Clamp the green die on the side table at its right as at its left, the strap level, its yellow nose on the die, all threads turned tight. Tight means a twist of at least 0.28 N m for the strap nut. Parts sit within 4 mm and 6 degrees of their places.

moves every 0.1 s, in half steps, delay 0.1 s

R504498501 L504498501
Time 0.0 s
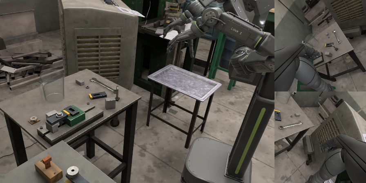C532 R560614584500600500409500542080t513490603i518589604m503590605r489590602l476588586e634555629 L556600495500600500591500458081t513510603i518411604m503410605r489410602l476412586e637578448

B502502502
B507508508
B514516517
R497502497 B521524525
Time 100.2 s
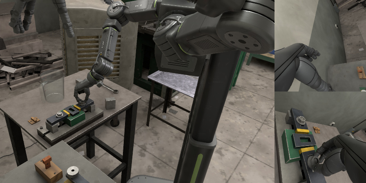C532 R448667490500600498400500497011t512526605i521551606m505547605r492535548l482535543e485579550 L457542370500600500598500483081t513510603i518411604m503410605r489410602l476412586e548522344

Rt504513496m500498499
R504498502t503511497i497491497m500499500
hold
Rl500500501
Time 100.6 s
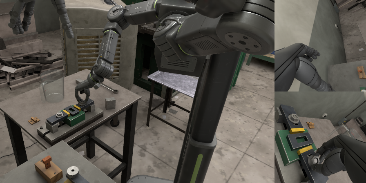C532 R449667490500600500401500516011t513526605i521552606m505547605r492536547l482535542e486582549 L457543369500600500598500483081t513510603i518411604m503410605r489410602l476412586e548522344

Rt502506499i499495499m500499500
R502500501500498500500t500501500i500499500m500500499l500500499
R502500501498494499500t500499500i500501500m500501500l500500499
R501500503498488499500t500499500i500501500m500502500
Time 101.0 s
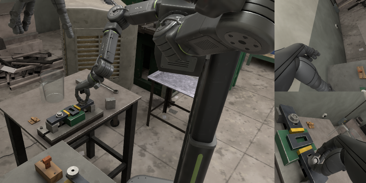C532 R449667490500600500401500516012t513525605i520552606m505548605r492536547l482535543e486582549 L457543369500600500598500483081t513510603i518411604m503410605r489410602l476412586e548522344

R501500503500466500500t500498499i500502499m500503500
R499498502500430500500t500497500i500502500m500503500
R500498500499394502500t500493499i500508499m500509500r500500502l501499502
R500498500499370502500t500495499i499506499m500509500r500499503l501498504
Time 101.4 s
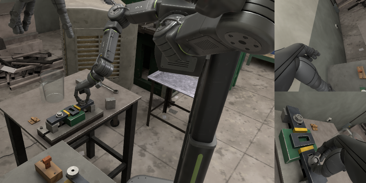C532 R449667490501600500400501506016t513523605i521554606m505550605r492536547l481535542e486580551 L457543369500600500598500483081t513510603i518411604m503410605r489410602l476412586e548522344

R500498500499360502500t500498500r500498506l500499503e485426508
R499496502499356502500r500500504l500499505
R500496500498356499500i500499500r500500502
R499496502498356499500i500499500r500500502
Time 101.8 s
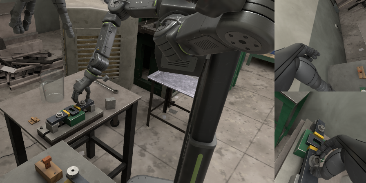C532 R448667489500600500425500434029t513518605i520560605m505559605r492534552l482533546e485570554 L457543370500600500598500483081t513510603i518411604m503410605r489410602l476412586e548522344

R500496500498356499500e461476427
R501494498500356500500r500500502l500500501e471514434
R504496500502356501500e483544444
R507498504503356499500r500500501e493570447
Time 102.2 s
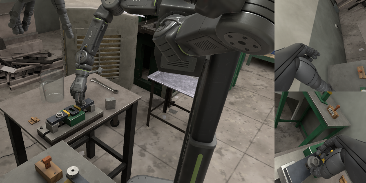C532 R447667488499600498484498401028t513519605i520560605m505560605r492534554l482533549e479565544 L457543369500600500598500483081t513510603i518411604m503410605r489410602l476412586e548522344

R505500507504358502500e495582439
R505502507504360500500r500499501e496578419
R504502504504360502500
R506500501503358499500
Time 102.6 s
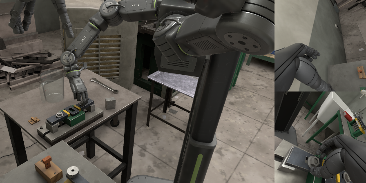C532 R448667488499600499567499426028t513519605i520560605m505560605r492534555l482533550e478575535 L457543369500600500598500483081t513510603i518411604m503410605r489410602l476412586e548522344

R505498498501378498500e487510384
R505496498501418498500
R503496499500458500500
hold
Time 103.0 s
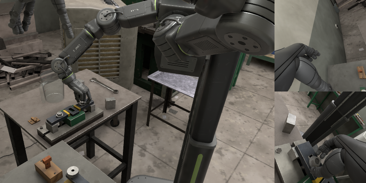C532 R449667488501600499599499484028t513519605i520560605m505560605r492534556l482533550e476579519 L457543369500600500598500483081t513510603i518411604m503410605r489410602l476412586e548522344

hold
hold
R503500499500488500500t500503499i500498500m500498500e498496477
R503500499500480500500t500506499i500496500m500496500
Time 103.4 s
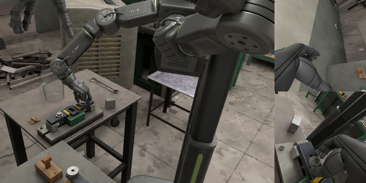C532 R449667488500600499600499491028t513519605i520560605m505560605r492534556l482533550e475578517 L457543370500600500598500483081t513510603i518411604m503410605r489410602l476412586e548522344

R501500498500480500500t500505500i500496500m500496500e499492466
R502498501i500496500m500496500
Rt500503500i500496500m500496500
R503498504499506502500t499504500i500496500m500495500
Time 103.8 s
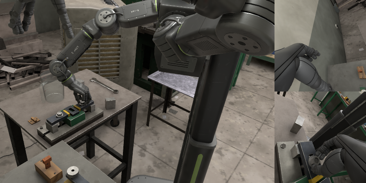C532 R449667488501600499600499500019t513524604i520555605m505555605r492534556l482533550e475577513 L457543369500600500598500483081t513510603i518411604m503410605r489410602l476412586e548522344

R503500504500544500500t499504500m500495500e504510540
R501500503500588500500t500499500i500501500m500495500e510516583
R500500504500622500500i500501500m500495500e517516618
R499500506500638500500m500495500e530516641
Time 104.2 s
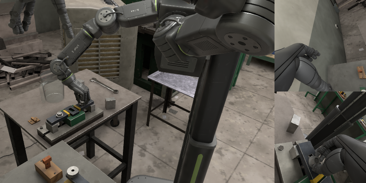C532 R449667488500600500598500482014t512525605i520553606m505550605r492534556l482533550e475578518 L457543369500600500598500483081t513510603i518411604m503410605r489410602l476412586e548522344

R497498505500644500500t501507498i500497499m500499499e541510646
R496498507498648499500t502513497i499494499m499498498r500500498l501500499
R497498505498648499500t502516495i499493498m499496497l501500498
R499496506498648499500t502514496r500500497
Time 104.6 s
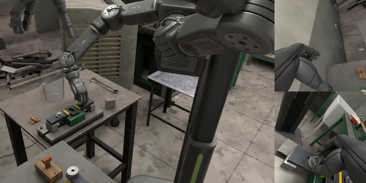C532 R448667489500600501559501420013t512525604i520553605m505549605r492534555l482533549e480579539 L457543369500600500598500483081t513510603i518411604m503410605r489410602l476412586e548522344

R503496504497648501500t502512497i499492498l501500498
R504496500496646500500r500500498l500500498
R506494501495630502500r500500498e469408473
R504496504496612500500r500500498l500500498e471430463 Le501494503
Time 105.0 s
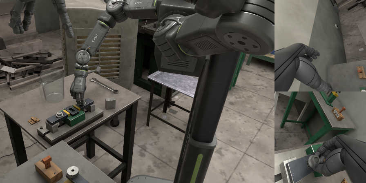C532 R448667489500600501483501401010t511527604i521553606m505548604r492533552l483533547e483571551 L457543369500600500598500483081t513510603i518411604m503410605r489410602l476412586e548522344

R502498510500598500500e482460473
R504500511503602499500t507513496i499495498m500499500r500500498l500501498e492492485
R507500508503616499500t507513496m500499500r500500498e509534509
R511500505503632499500t505512497i499495499m500498500r500501498e524578523
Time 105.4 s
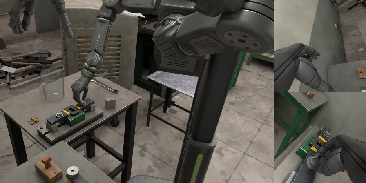C532 R447667489500600498431498428007t509528604i520550605m505545603r492533550l482533545e480563547 L457543369500600500598500483081t513510603i518411604m503410605r489410602l476412586e548522344

R512500504504640497500i499496499l500501499e538616526
R513500505503618495500e534608513
R514500503503576495500t507509498i499495499m500498500r499501499
Rm500497499
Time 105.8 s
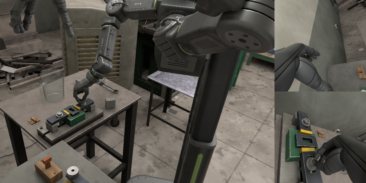C532 R447667490499600499400499490000t507535602i519549605m505544604r492534548l482535543e484576551 L457542370500600500598500483081t513510603i518411604m503410605r489410602l476412586e548522344

hold
Rt506505499i500495498m500495498r500501499
Ri500494498
R507502495500498500500i499495498
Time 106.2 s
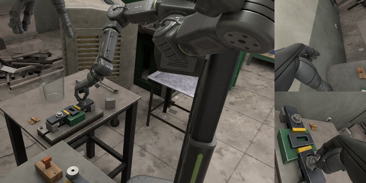C532 R448667491500600500400500507000t508537602i520549605m505545605r491535547l482535543e486580551 L457543369500600500598500483081t513510603i518411604m503410605r489410602l476412586e548522344

R507502495500496500500t505498500i499499499m500500499r500500501l500500501
R505502494500494500500t505488502i500506500m500509500r500499503l500499503
R505500494500488500500t505482502i500510500m500513500r500498507l501498506
R504500496500476500500t505481503i500510500m500512501l500499503
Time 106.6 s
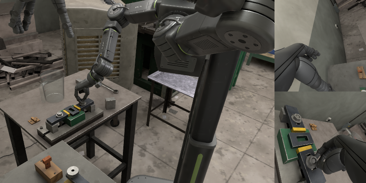C532 R448667491500600500400500506000t508536601i520550605m505548604r492535548l482534544e486580551 L457543370500600500598500483081t513510603i518411604m503410605r489410602l476412586e548522344

R502500496500440500500t507484502e510482525
R498500499500404500500t503493500i500502500r500500502l500500501
R497500501499376502500t500499500l501499502e497440523
R499498502497362501500t499503500r500500501
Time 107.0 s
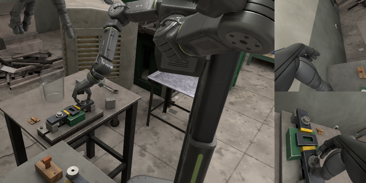C532 R448667490501600500402501480031t514516604i520560605m505559605r492533554l482533548e486578553 L457543369500600500598500483081t513510603i518411604m503410605r489410602l476412586e548522344

R501498503497356501500
R500496500498356499500l500500501
R501496498500356500500
R501494498499356502500e464486430
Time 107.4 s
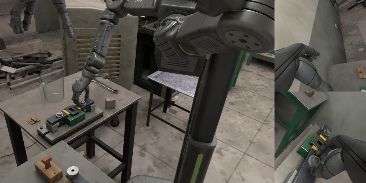C532 R448667489500600499442499418028t513519604i520560605m505560605r492533555l482532549e483567552 L457543370500600500598500483081t513510603i518411604m503410605r489410602l476412586e548522344

R503494499499354502500e479522444
R505498503500354500500e488556449
R506500505503356499500e494576445
R505502507504358500500e495584430
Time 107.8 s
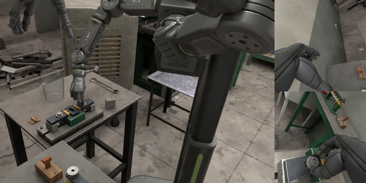C532 R448667487499600498518498402028t513519604i520560605m505560605r492533555l482532550e478567542 L457543369500600500598500483081t513510603i518411604m503410605r489410602l476412586e548522344

R504502506504358500500e496574411
R504502504504358502500
R508500502502358501500e484524376
R508498497502368501500e483492370
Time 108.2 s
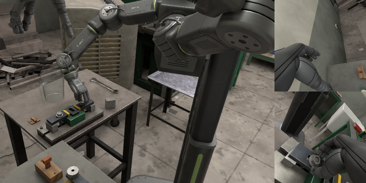C532 R448667488500600499582500443028t513519604i520560605m505560605r492533555l482532550e477579530 L457543369500600500598500483081t513510603i518411604m503410605r489410602l476412586e548522344

R505496498501406498500e488482395
R501496498500446500500
hold
hold
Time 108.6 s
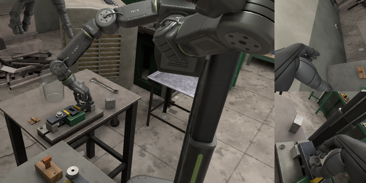C532 R449667488500600499600500498028t513519604i520560605m505560605r492533555l482532550e475577514 L457543369500600500598500483081t513510603i518411604m503410605r489410602l476412586e548522344

R503498504
hold
hold
hold
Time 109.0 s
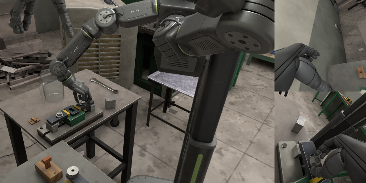C532 R448667488500600499600500501028t513519604i520560605m505560605r492533555l482532550e475577513 L457543369500600500598500483081t513510603i518411604m503410605r489410602l476412586e548522344

hold
hold
R504498502
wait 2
R504500500500504500500i500501500m500499500
R504498500500518500500t500504500i500496500m500495500e502508514
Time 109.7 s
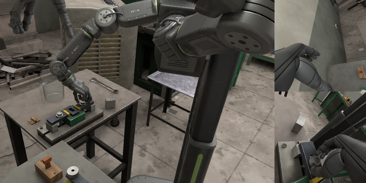C532 R449667488500600499600500501028t513519604i520560605m505560605r492533555l482532550e475577513 L457543369500600500598500483081t513510603i518411604m503410605r489410602l476412586e548522344

R504498500500532500500
R504498502500530500500t500504500m500495500e503510529
R504498502500520500500t500504500i500496500m500495500
Ri500496500m500495500
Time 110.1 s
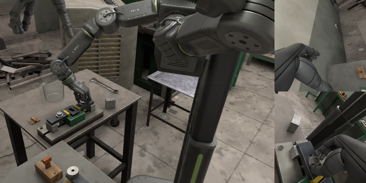C532 R449667488500600499599500489020t513523604i520556605m505555605r492533555l482532550e475577516 L457543369500600500598500483081t513510603i518411604m503410605r489410602l476412586e548522344

Rt500504500i500496500m500495500
Rt500499500i500496500m500495500
R504498502500508500500i500501500m500494500
R503500504500544500500t500503499i500499499m500499499e506508541
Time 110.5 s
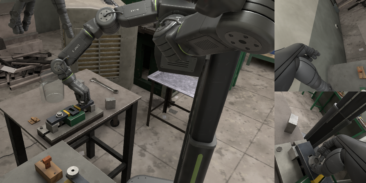C532 R449667488500600499599500485014t513524605i520553605m505549606r492533555l482532550e475578518 L457543369500600500598500483081t513510603i518411604m503410605r489410602l476412586e548522344

R500500504500586500500t500512497i499496499m500498498r500500499l500501499e514510583
R499500506500622500500t501519494i499492498m500495496r500500497l501500498e524512622
R499498506500638500500t503522492i499490497m499491496l501500498e537510640
R499498506500644500500m499491496l501500498
